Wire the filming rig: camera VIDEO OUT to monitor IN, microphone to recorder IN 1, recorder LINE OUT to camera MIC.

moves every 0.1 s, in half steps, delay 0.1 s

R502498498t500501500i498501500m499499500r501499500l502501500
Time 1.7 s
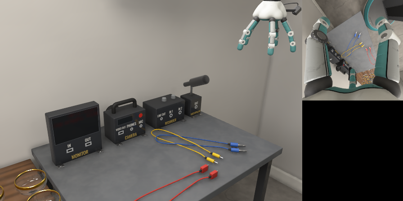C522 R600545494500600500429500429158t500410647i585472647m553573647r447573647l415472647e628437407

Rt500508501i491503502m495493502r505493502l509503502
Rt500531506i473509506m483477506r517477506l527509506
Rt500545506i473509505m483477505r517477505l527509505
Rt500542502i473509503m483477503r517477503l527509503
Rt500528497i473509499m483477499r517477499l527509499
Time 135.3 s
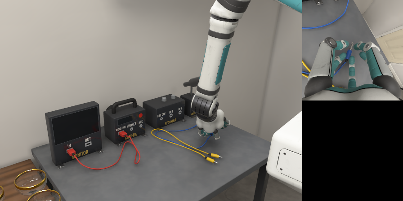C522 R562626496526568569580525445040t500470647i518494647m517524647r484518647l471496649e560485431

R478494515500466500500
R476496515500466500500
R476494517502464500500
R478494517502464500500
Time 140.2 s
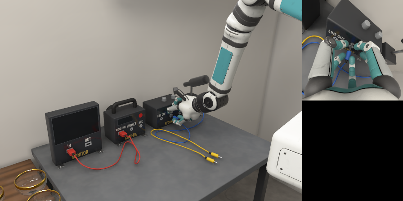C522 R528624523450550571586527542042t500468647i519494647m518525647r483519647l469495649e574500444

R510526489522494515500t500501500m500499500r497501500
R507524491519494513500t500502500m499499500
R507518491515494510500t500502500i502500500r499502500l500499500
Ri505499500r500503500l501497499
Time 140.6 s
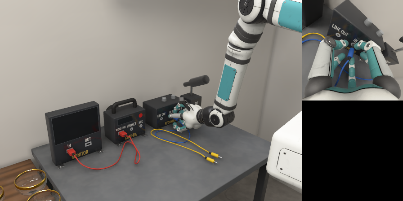C522 R530629521442534574582529550044t500469647i520493647m518525647r481521647l467495648e576511447

R503500496504500503500t500501500i508498500m500499500r501503500l503497499
Rl503497499
Rr501501500l503498499
Rt500502500i497501500m499498500r502499500l504499499
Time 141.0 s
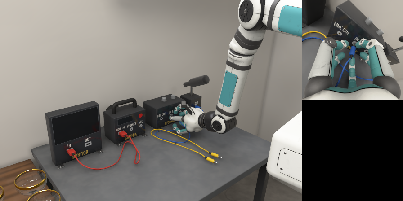C522 R530630521441531575581529551043t500470647i527491647m518524647r482523647l470492647e576512447

Rt500505500i495501500m497496500r504496500l507501499
Rt500505500m496496500
Rt500505500i495502500m496495500r504495500l505502500
Rt500505500i495502500m496495500r503495500l505502500
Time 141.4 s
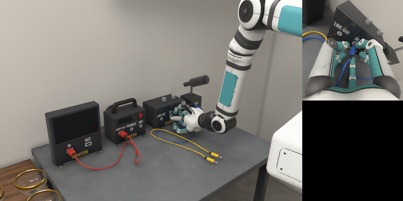C522 R530630521441531575581529551034t500475647i523492647m515521647r485520647l476492646e576512447

Rt500505500i495502500m497495500r503495500l504501500
Rt500505500i494502500m497495500r504495500l505501500
Rt500505500i494502500m496495500r504495500l505501500
Rt500505500i494502500m496495500r504495500l505502500
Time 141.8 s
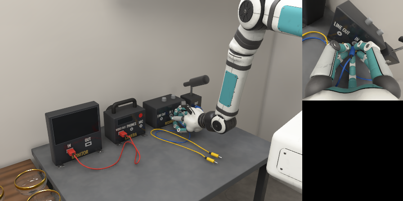C522 R530630521441531575581529551022t500481647i517494647m511515647r489515647l481494647e576512447

Rt500505500i494502499m496495499r504494499l505502500
Rt500505500i494502499m496494499r504494499l505502500
Rt500505500i499500500r501499499l501501500
Rt500505497i493502496m496494496r505493495l507503496
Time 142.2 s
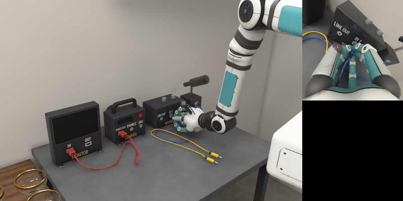C522 R530630521441531575581529551012t500486648i513496648m508511648r491512648l485495648e576512447

R500498500t500513491i481506487m489484487r513482486l519506487
Rt500521485i471509477m483476477r519473476l529509478
Rt500522484i470510475m481475475r520472474l531510476
Rl530510477
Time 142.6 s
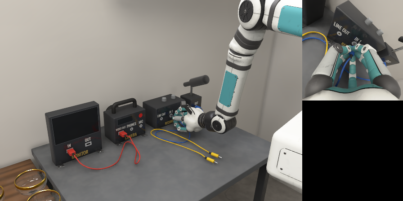C522 R530630521441531575581529551008t500487646i511496646m507509646r493510647l486495646e576512447

R497500504i471510477m482476477r519473475
R492498511l530509477
R488498517t500521486
R485500518
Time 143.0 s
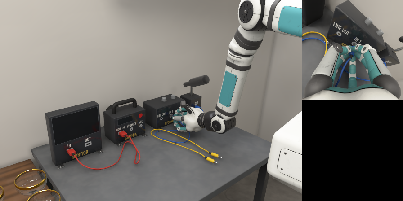C522 R529630522441531575581529551008t500488646i511497646m506509646r493510647l486496646e576513447

R488498517
R485498520
R483498522
R485498520
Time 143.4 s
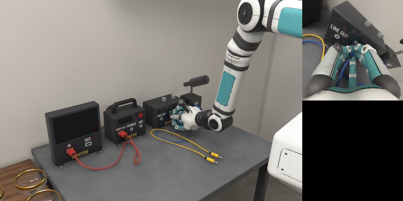C522 R527630525441531575581529551008t500488646i511497646m506509646r492510647l486496646e575514447

R487498519
hold
hold
R495498505
